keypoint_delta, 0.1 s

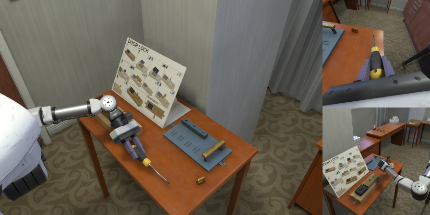R -115 780 641, 51 59 -63, -58 -31 -76, 33. Base. Camera 865, -2 65 76, 100 4 0

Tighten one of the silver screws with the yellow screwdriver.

R459457519455514481502527529 B500500500
